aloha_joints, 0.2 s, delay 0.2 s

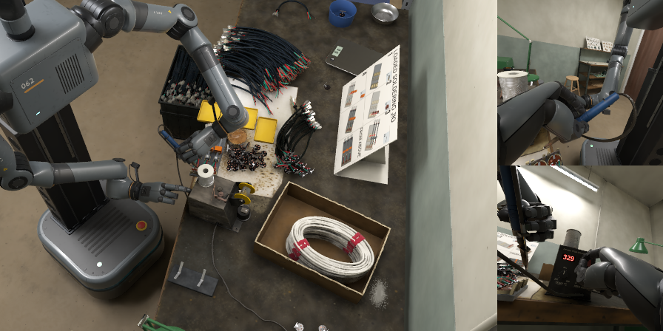R joints 2 1 -69 60 58 55 -23, 405 149 789, 68 59 -44, 58 -6 81, 0, tips 35 77 94, 30 110 120, 6 40 64, -13 37 60. L joints 6 60 -32 91 125 -82 -58, 314 244 870, -64 -39 -67, -34 92 -21, 12, tips 17 -32 123, 25 -61 124, 6 -61 124, -14 -60 121. Torso joints 767. Base. Camera 1079 -409 2322, -32 44 -84, 76 64 4
[0.109, 1.053, -0.557, 1.589, 2.181, -1.427, -1.010, 0.12, 0.017, -0.032, 0.123, 0.025, -0.061, 0.124, 0.006, -0.061, 0.124, -0.014, -0.060, 0.121, 0.043, 0.013, -1.212, 1.053, 1.007, 0.968, -0.402, 0.00, 0.035, 0.077, 0.094, 0.030, 0.110, 0.120, 0.006, 0.040, 0.064, -0.013, 0.037, 0.060, 0.767, 0.000, 0.000, 0.000]

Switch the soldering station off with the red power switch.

[0.109, 1.053, -0.557, 1.587, 2.182, -1.429, -1.012, 0.00, 0.022, -0.067, 0.106, 0.023, -0.039, 0.115, 0.006, -0.048, 0.117, -0.014, -0.054, 0.119, -0.041, 0.184, -1.132, 1.365, 1.054, 0.677, -0.659, 0.00, 0.035, 0.077, 0.095, 0.030, 0.110, 0.120, 0.006, 0.041, 0.065, -0.013, 0.037, 0.060, 0.767, 0.000, 0.000, 0.000]
